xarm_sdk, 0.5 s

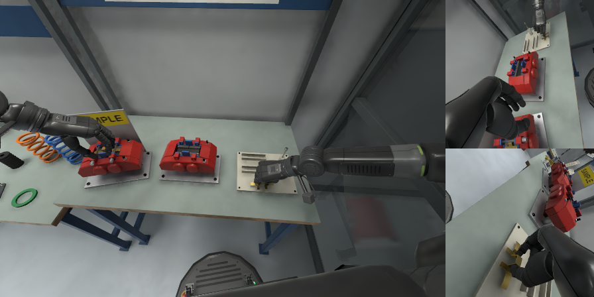R 373 -212 35, 27 -5 -96, 17 99 -1, 5, tips 15 32 124, 16 62 126, 7 44 66, -10 41 58, -21 41 52. L 424 299 239, 1 0 -100, -34 94 -1, 20, tips 15 -29 125, 21 -64 126, 4 -64 125, -12 -65 122, -28 -67 109. Base. Head -8 48. Camera 77 -11 603, 65 -9 -75, -14 -99 0
right.set_servo_cartesian([372.8, -212.4, 35.2, -179.6, 15.7, 170.6])
right.set_gripper_position(47)
right.move_thumb(14.9, 32.3, 124.1)
right.move_index(16.1, 61.6, 125.5)
right.move_middle(6.6, 43.8, 65.5)
right.move_ring(-9.6, 40.7, 57.8)
right.move_little(-21.4, 40.6, 52.5)
left.set_servo_cartesian([424.4, 298.7, 239.0, -179.7, 0.2, -159.9])
left.set_gripper_position(180)
left.move_thumb(15.1, -29.0, 124.5)
left.move_index(21.0, -64.4, 125.5)
left.move_middle(4.1, -64.4, 124.9)
left.move_ring(-12.5, -65.2, 121.7)
left.move_little(-27.7, -66.7, 109.2)
base.move(0.0, 0.0, 0.0)
head.move(-8.1, 47.9)

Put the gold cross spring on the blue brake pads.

right.set_servo_cartesian([381.3, -193.7, 133.6, -179.7, 14.4, 170.6])
right.set_gripper_position(0)
right.move_thumb(16.1, 45.6, 120.2)
right.move_index(17.9, 48.3, 121.4)
right.move_middle(6.6, 45.6, 62.6)
right.move_ring(-10.6, 41.7, 56.7)
right.move_little(-21.6, 42.1, 50.3)
left.set_servo_cartesian([423.5, 298.4, 239.5, -179.6, 0.2, -159.9])
left.set_gripper_position(177)
left.move_thumb(15.1, -29.1, 124.6)
left.move_index(21.0, -64.1, 125.6)
left.move_middle(4.1, -64.1, 125.5)
left.move_little(-27.7, -66.6, 109.2)
base.move(-0.2, 0.0, 0.0)
